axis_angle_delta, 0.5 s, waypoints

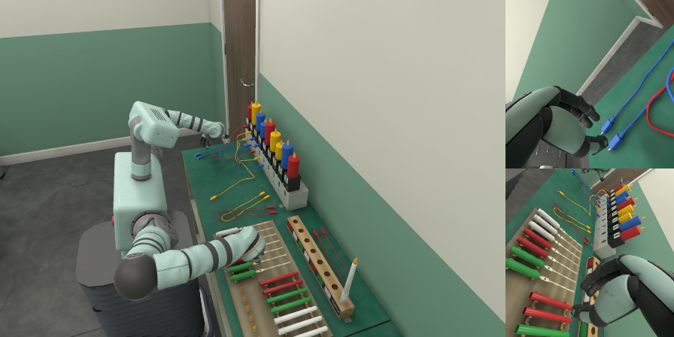R 380 -333 239, 18 -9 -98, 43 90 0, 21, tips 13 22 104, 20 56 105, 6 56 105. L 375 597 75, -24 5 -97, 25 -96 -11, 21, tips 13 -23 104, 20 -56 106, 5 -57 105. Base. Camera 158 -941 1076, 25 76 -60, 95 -31 0

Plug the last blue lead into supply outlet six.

right position: 0.0 0.1 0.0; rotation: -1.00 -0.02 -0.01 0.1; thumb: 0.0 0.0 0.0; index: 0.0 0.1 0.0; middle: 0.0 0.0 0.0
left position: -2.5 0.5 -6.3; rotation: -0.69 0.31 0.65 1.3; gripper: 2.2; thumb: 0.0 0.0 0.0; index: 0.0 0.0 0.0; middle: 0.0 -0.1 0.0
base: 0.0 0.0 0.0
